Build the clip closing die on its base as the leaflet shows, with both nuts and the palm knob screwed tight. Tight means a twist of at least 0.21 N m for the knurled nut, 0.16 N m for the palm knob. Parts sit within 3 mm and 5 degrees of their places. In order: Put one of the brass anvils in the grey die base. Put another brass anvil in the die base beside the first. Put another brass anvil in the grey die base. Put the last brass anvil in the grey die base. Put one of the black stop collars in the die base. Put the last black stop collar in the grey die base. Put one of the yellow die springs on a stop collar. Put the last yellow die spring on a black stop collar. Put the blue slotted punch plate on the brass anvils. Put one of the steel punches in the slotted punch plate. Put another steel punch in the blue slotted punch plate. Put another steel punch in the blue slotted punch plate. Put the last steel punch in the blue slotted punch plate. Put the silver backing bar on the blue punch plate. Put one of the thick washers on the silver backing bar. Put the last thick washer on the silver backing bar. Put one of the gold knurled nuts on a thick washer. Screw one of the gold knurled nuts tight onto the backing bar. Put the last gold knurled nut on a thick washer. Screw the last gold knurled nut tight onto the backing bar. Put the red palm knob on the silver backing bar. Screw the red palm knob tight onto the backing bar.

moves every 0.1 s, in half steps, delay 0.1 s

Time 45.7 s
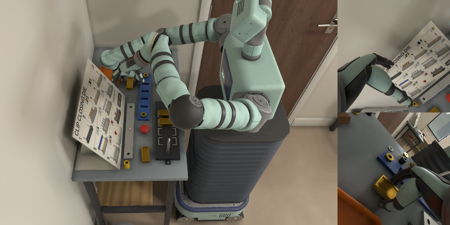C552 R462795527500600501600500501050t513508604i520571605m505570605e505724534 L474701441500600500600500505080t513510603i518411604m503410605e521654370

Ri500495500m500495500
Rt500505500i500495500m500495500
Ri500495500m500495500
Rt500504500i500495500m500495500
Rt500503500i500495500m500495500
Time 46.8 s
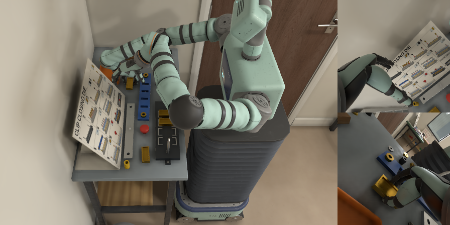C552 R462795527500600501600500501028t513518604i520559605m505559605e505724534 L474701441500600500600500505080t513510603i518411604m503410605e521654370

hold
hold
hold
R506482499500504500500
R506468497500508500500
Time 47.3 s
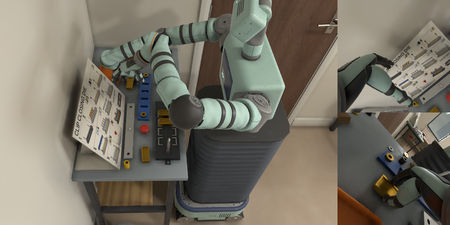C552 R463795526500600501600500501028t513518604i519559605m505559605e505723535 L474701441500600500600500505080t513510603i518411604m503410605e521654370

R510466486500518500500
R519468472500528500500
R529468458498534500500e507482539
R534470445498538500500e509484537
R541474435500538500500e510490533
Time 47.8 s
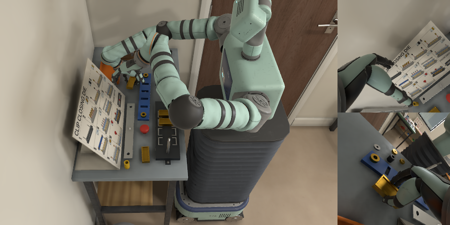C552 R467787519499600501598501478028t513518604i519559605m505559605e507719546 L474701441500600500600500505080t513510603i518411604m503410605e521653370

R547476426500538500500e512496530
R550476421498538498500e511500526
R554478419498538498500e510502522
R558480416498538498500e509504517
R557480414498536500500
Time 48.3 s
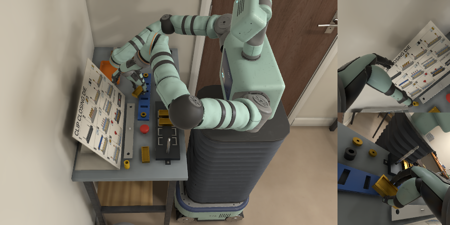C552 R479782499500600502584501446028t513518604i519559605m505559605e511718554 L474701441500600500600500505080t513510603i518411604m503410605e521654370

R559482414498536500500
R559484412498538498500
R559486412498538498500
R559488414498538500500
R558492418498538500500
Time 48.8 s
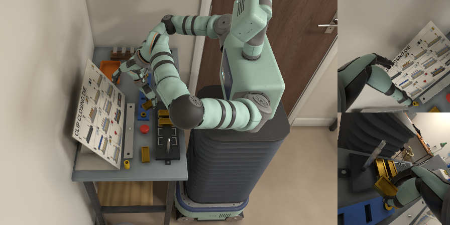C552 R495779475500600502560502420028t513518604i519559605m505559605e512721553 L474701441500600500600500505080t513510603i518411604m503410605e521654370

R556496420498538500500
R553502425498536500500
R550506432498536500500
R545512439498538500500
R539518448498536500500t502529490
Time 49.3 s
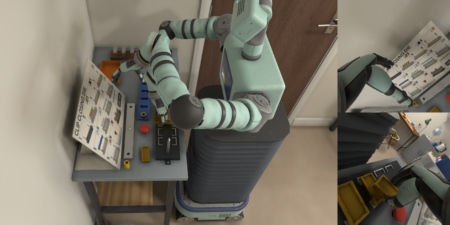C552 R508781455500600502529502404028t513518604i519559605m505559605e510726546 L474701440500600500600500505080t513510603i518411604m503410605e521654370

R529524462498532500500
R518522476496528501500
R510512490498518500500
R506502497
hold
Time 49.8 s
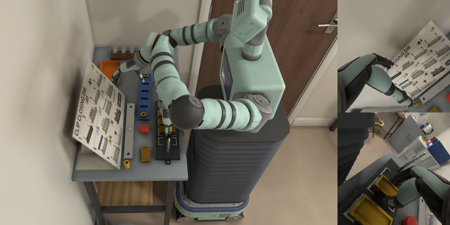C552 R513787448501600501505501400028t512518604i519559605m505559605e513733543 L474701440500600500600500505080t513510603i518411604m503410605e521654370

hold
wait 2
R500496500
R500498502
hold
hold
